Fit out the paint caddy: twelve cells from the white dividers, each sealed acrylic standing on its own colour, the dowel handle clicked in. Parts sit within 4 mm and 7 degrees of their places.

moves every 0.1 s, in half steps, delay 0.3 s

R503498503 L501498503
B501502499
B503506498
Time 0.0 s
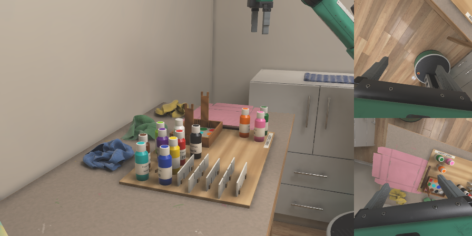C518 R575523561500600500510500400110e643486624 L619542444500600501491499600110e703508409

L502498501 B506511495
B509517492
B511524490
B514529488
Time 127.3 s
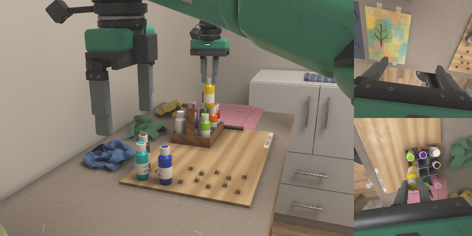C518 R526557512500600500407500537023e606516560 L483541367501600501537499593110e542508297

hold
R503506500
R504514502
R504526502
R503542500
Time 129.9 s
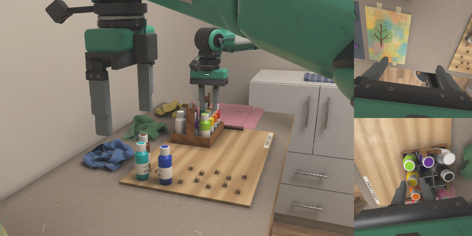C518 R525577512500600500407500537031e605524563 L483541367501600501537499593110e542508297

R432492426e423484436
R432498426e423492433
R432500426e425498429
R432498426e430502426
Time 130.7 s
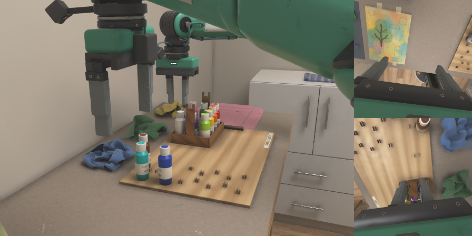C518 R499567484501600500407501537031e577516537 L483542367501600501537499593110e542508297

R442530439e449528421
R458544456
R481546479
R496534495
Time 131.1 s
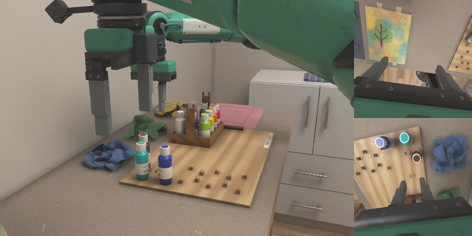C518 R484567467501600500407501537031e563518518 L483541367501600501537499593110e542508297

R501514502
hold
hold
hold
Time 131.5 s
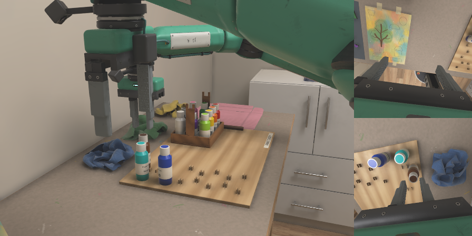C518 R478577461500600500407500537031e558524512 L483542367501600501537499593110e542508297

R504516502500500500505
R504534502
R504538502
R503528500
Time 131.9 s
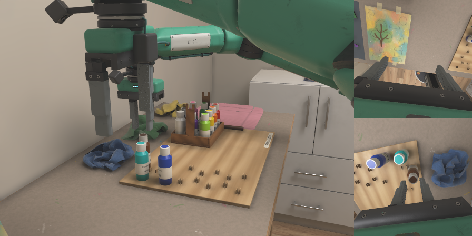C518 R478577461500600500407500537031e558524512 L483542367501600501537499593110e542508297

R503516500
hold
hold
hold
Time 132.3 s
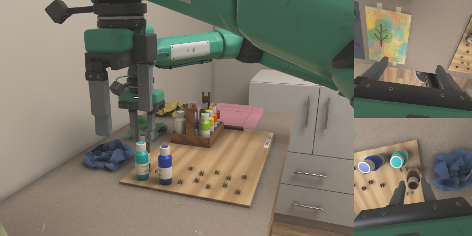C518 R478585461500600500407500537036e557527513 L483542367501600501537499593110e542508297

hold
R502498503501500502482
hold
hold
hold
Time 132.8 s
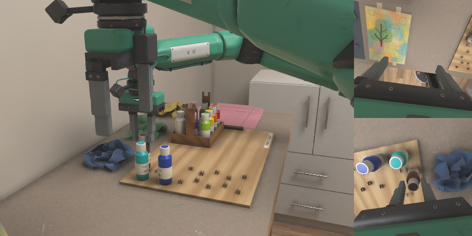C518 R478585461500600500407500537035e557528513 L483542367501600501537499593110e542508297

R503494500500500500491
R504476502
R506452505
R513428520498500501500
R521414540
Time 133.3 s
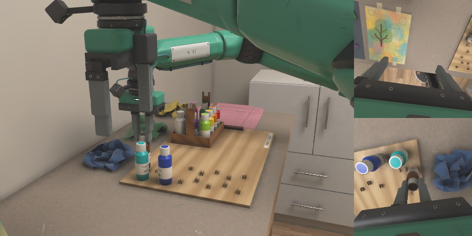C518 R478585461500600501407500537023e557527513 L483542367501600501537499593110e542508297

R531418562
R539434576
R545448587e545474558
R547460593e549480563
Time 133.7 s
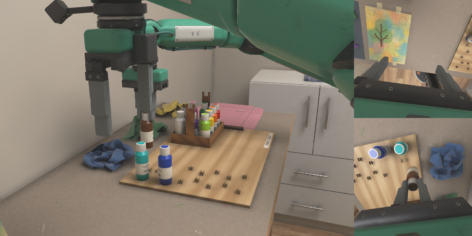C518 R481569467499600500407499537023e561521516 L483541367501600501537499593110e542508297

R548470594e550490565
R549478596e552494564
R549482599
R549486599
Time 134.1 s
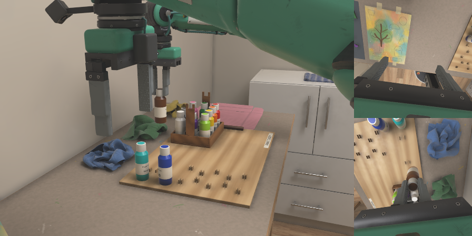C518 R490559486499600500407499537023e571515530 L483541367501600501537499593110e542508297

R550492598
R549494596
R547496593
R542498587
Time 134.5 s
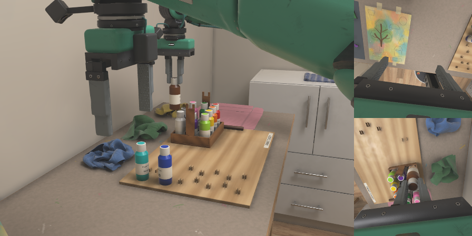C518 R500556508499600500407499537023e584515544 L483541367501600501537499593110e542508297

R531504559
R517508532e514504512
R506506511
R504500502
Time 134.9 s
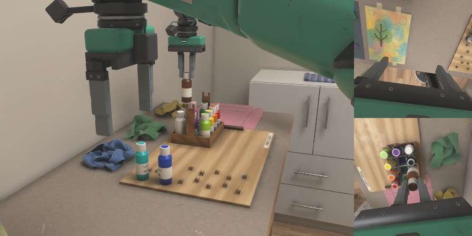C518 R510555527499600500407499537023e597518556 L483541367501600501537499593110e542508297

hold
R503498500
hold
R500504497
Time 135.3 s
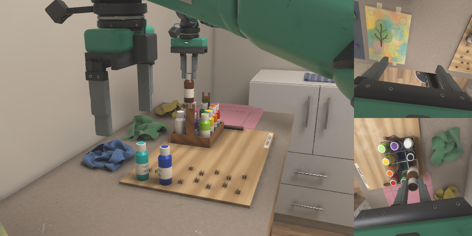C518 R511557530500600500407500537023e600518558 L483542367501600501537499593110e542508297

R502514496
R503528498
R503540500
R503562500
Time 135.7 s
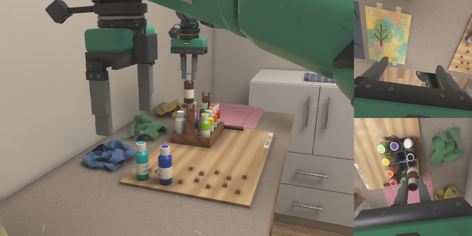C518 R511558529500600500407500537023e600518558 L483541367501600501537499593110e542508297

R503580500
R503578500e495530509
R503564500e494522505
R502544499
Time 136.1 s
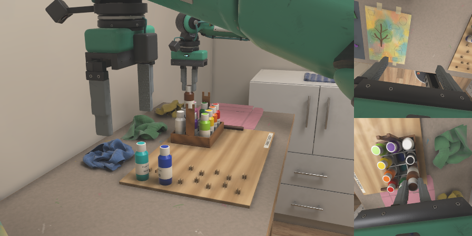C518 R511569529500600500407500537023e600523560 L483541367501600501537499593110e542508297

R502528499
R503512500
hold
hold
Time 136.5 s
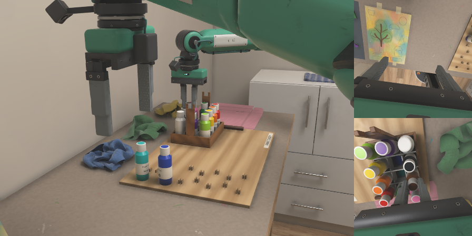C518 R511582529500600500407500537023e600528562 L483541367501600501537499593110e542508297

hold
R502498499500500500510
R502498499500500500508
hold
hold
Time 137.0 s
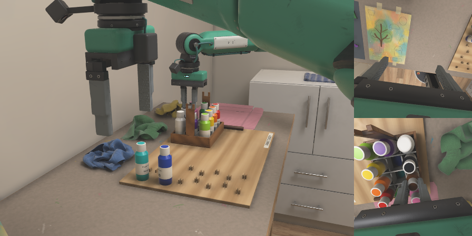C518 R511584529500600500407500537023e600529562 L483541367501600501537499593110e542508297

R503488500
R501468502
R502448499
R502434493
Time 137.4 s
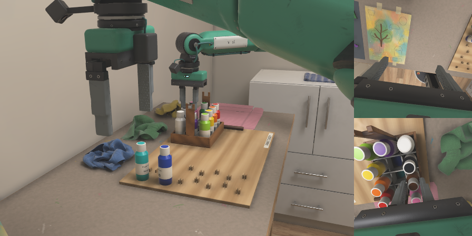C518 R511583529500600500407500537031e599529562 L483541367501600501537499593110e542508297

R498440474
R490464442
R483486417e457480465
R481496404e453480458
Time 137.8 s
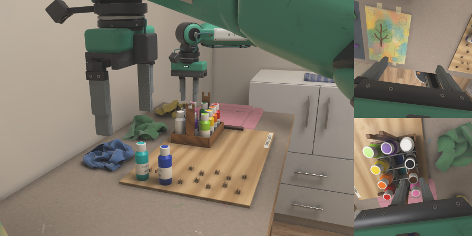C518 R511574529500600500407500537031e599525561 L483541367501600501537499593110e542508297

R483498399
R484500398
R482498398
R482498398
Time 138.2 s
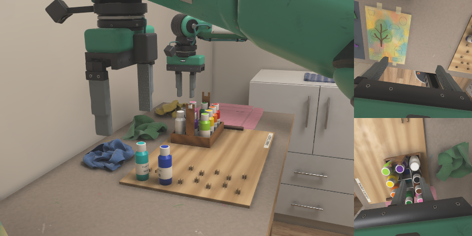C518 R507569512500600500407500537031e592520554 L483541367501600501537499593110e542508297

R482498398e448488439
R483498399
R483498399
R483500399
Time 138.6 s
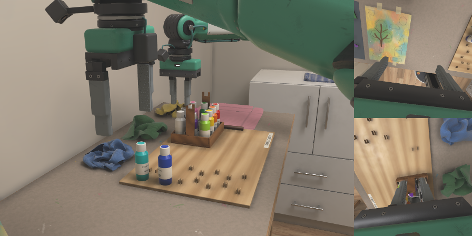C518 R503569489500600500407500537031e580518543 L483541367501600501537499593110e542508297

R482498398
R483498399
R482504402e460500419
R484514408
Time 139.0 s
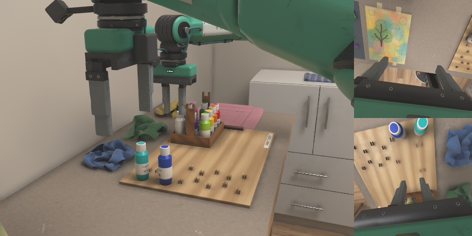C518 R498569467500600500407500537031e570516528 L483542367501600501537499593110e542508297

R489526430
R495538464
R500532490
R503514500
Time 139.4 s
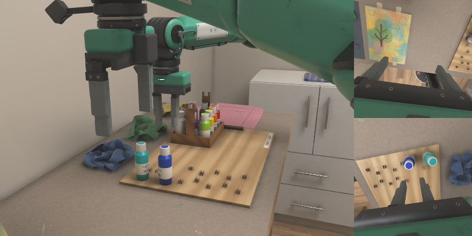C518 R494571445500600500407500537031e561516511 L483542367501600501537499593110e542508297

R503500500
hold
hold
R504518502500500500505
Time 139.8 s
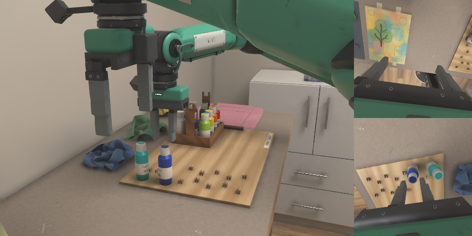C518 R493577440500600500407500537031e559519508 L483541367501600501537499593110e542508297

R504536502
R504538502
R504528502
R503514500
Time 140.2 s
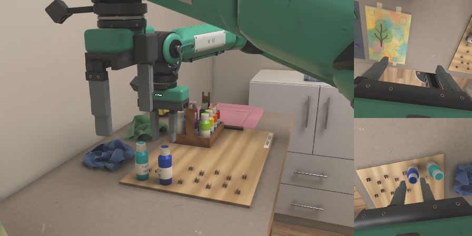C518 R493579440500600500407500537036e558520508 L483541367501600501537499593110e542508297

hold
hold
hold
R502498503500500500482
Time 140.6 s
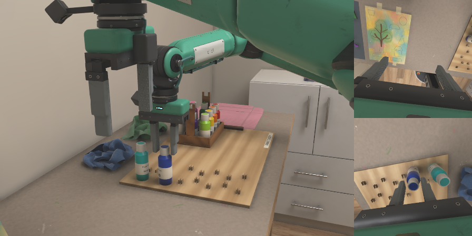C518 R493585440500600500407500537036e557523509 L483542367501600501537499593110e542508297

hold
hold
R503498500500500500491
R503486500
R504466502
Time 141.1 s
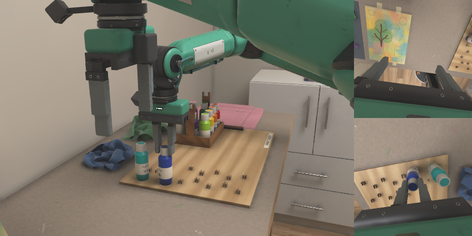C518 R493585440500600500407500537023e557523509 L483541367501600501537499593110e542508297

R505438509
R509414521
R514404537
R519410554e530460530
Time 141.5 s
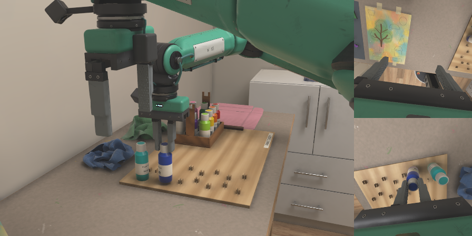C518 R494582440500600500407500537023e558522509 L483542367501600501537499593110e542508297

R524420570e537464542
R528434585e539474553
R531448592e542484561
R532460597e545490564
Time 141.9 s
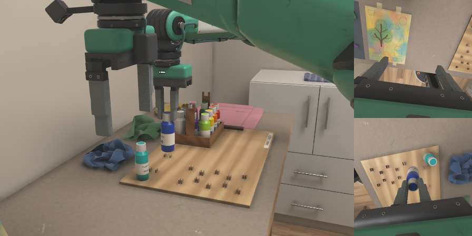C518 R496563447500600500407500537023e563513513 L483541367501600501537499593110e542508297

R533468601e546496566
R533474601e547502564
R534482603e549506563
R534488603e551512562
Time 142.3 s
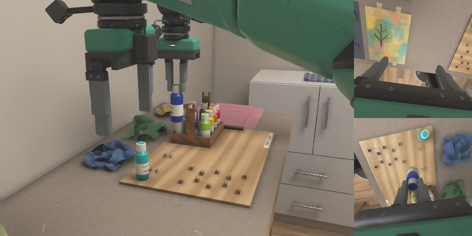C518 R502552467500600500407500537023e574509527 L483542367501600501537499593110e542508297

R535492604e553512558
R534496603e552514554
R532504599e549520550
R530520594e545526548
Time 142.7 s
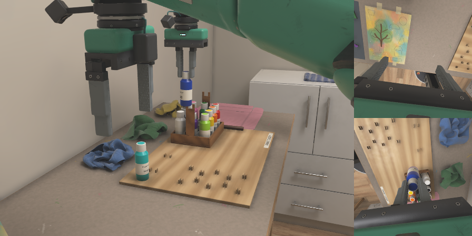C518 R508548490500600500407500537023e585509542 L483541367501600501537499593110e542508297

R524536570e533528540
R514544535e516524523
R506536511
R501514502
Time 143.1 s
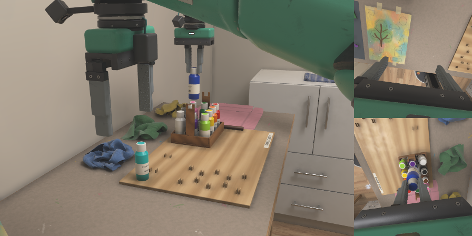C518 R515549511500600500407500537023e597513554 L483541367501600501537499593110e542508297

R502500499
hold
hold
R504506499
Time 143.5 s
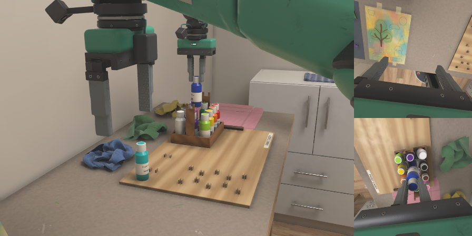C518 R516557516500600500407500537023e600517557 L483542367501600501537499593110e542508297

R506516498
R504528499
R503542500
R503562500
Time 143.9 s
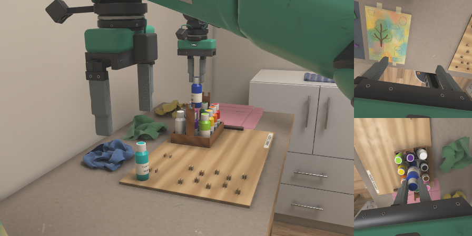C518 R516558516500600500407500537023e600517557 L483541367501600501537499593110e542508297

R503578500
R503578500
R503566500e495524506
R503544500
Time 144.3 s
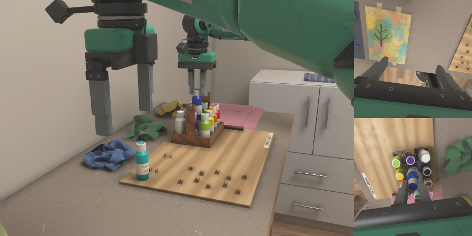C518 R517569516500600500407500537023e600522559 L483541367501600501537499593110e542508297

R503526500
R503512500
hold
hold
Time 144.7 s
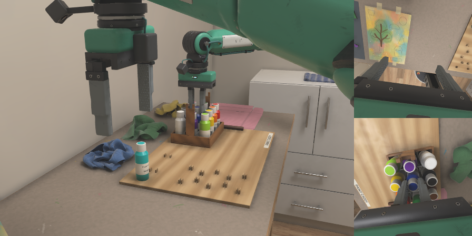C518 R517582516500600500407500537023e599527561 L483541367501600501537499593110e542508297

R502498499500500500510
R502498499500500500508
hold
hold
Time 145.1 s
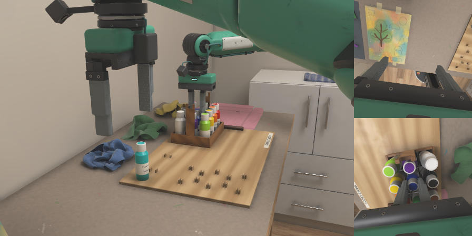C518 R517583516500600500407500537025e599528562 L483541367501600501537499593110e542508297

R503488500
R503470500
R498448491
R488432474
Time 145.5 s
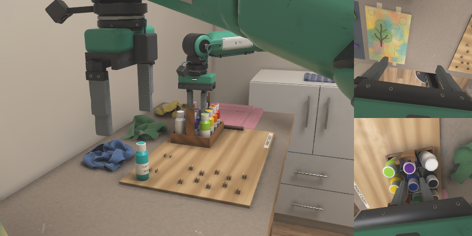C518 R517583516500600500407500537031e599528561 L483541367501600501537499593110e542508297

R475432451
R463448433e448468449
R457464419e439472441
R455476413e435480436
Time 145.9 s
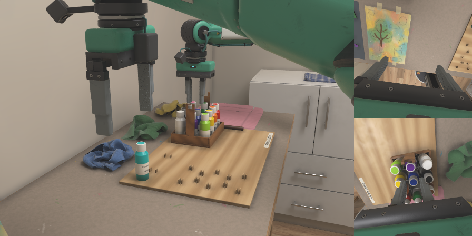C518 R514571512500600500407500537031e597524559 L484541367501600501537499593110e542508297

R454486412e434488435
R453492413e436494431
R453496413e438498427
R454500412e441502424
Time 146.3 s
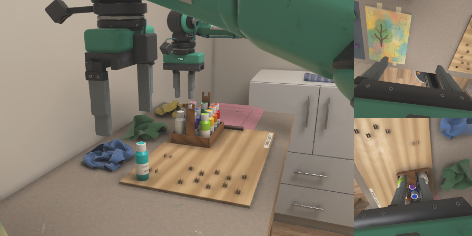C518 R505565494501600500407500537031e585518547 L483542367501600501537499593110e542508297

R454498412e443502420
R455498413e446506418
R454500412e449508411
R453502413
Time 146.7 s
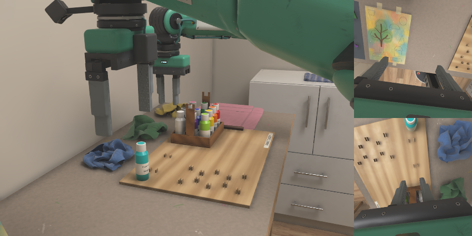C518 R494564474501600500407501537031e572516531 L483542367501600501537499593110e542508297

R459518421
R466542433
R476556456
R490552480
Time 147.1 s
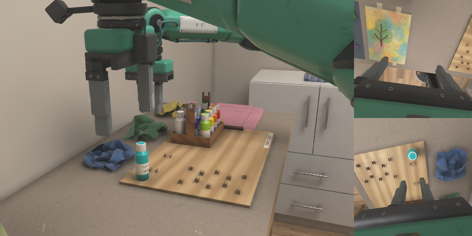C518 R483565454501600500407501537031e560517511 L483542367501600501537499593110e542508297

R499534496
R503514500
hold
hold
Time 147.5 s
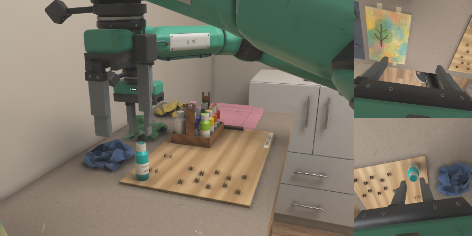C518 R479576446501600500407500537031e555524501 L483542367501600501537499593110e542508297

hold
R502514503498498501505
R502532503
R502536503
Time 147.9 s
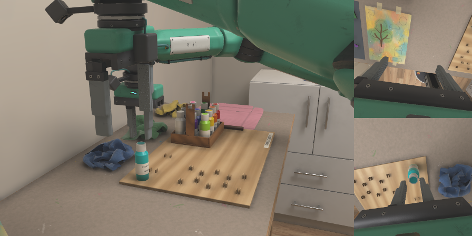C518 R479577446500600500407500537031e554525502 L483541367501600501537499593110e542508297

R504528502
R503514500
hold
hold
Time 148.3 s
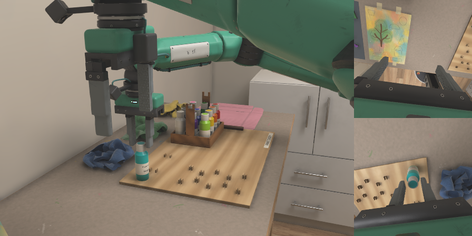C518 R479584446500600500407500536036e554528503 L483542367501600501537499593110e542508297

hold
R504498502500500500482
hold
R503498500
R503498500500500500491
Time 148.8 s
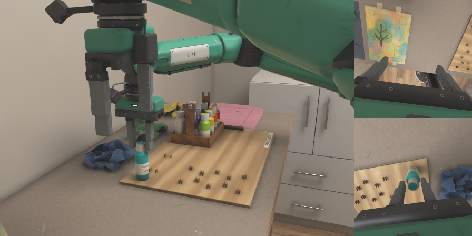C518 R479585446500600500407500536036e554529504 L483542367501600501537499593110e542508297

R503486500
R502466503
R507440509500500500504
R515416519
